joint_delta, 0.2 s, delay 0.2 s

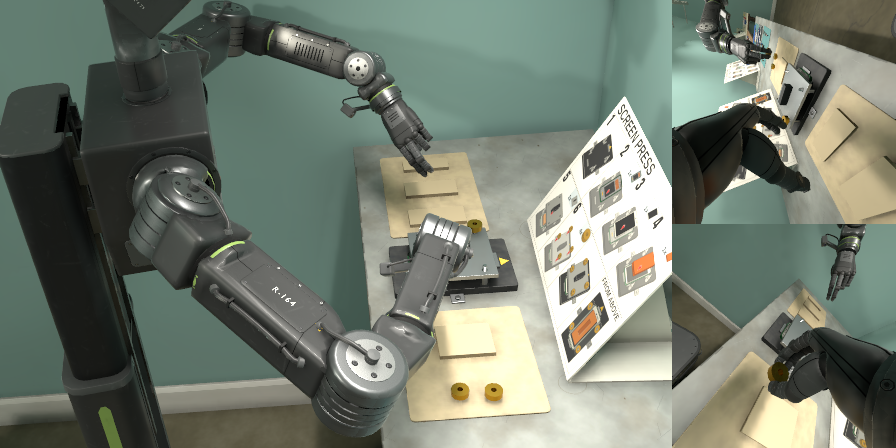R joints 58 53 -73 116 84 -56 -26, 422 -104 89, 0 -1 -100, 15 99 -1, 21, tips 13 21 104, 20 55 106, 5 54 105, -8 35 48, -18 35 43. L joints 64 72 -78 109 104 -36 -84, 513 237 126, 57 -5 -82, 8 100 0, 72, tips 13 3 105, 20 -81 106, 5 -82 105, -8 -34 56, -18 -33 50. Torso joints 771. Base. Camera 144 -1103 992, 12 80 -59, 98 -19 -7

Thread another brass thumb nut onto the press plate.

R538297478401409470618485t502511497i499492497m500496499r500501499l500500500 L499500500500501501499499t500500500i500500500m500500500r500500500l500500500 B500500500
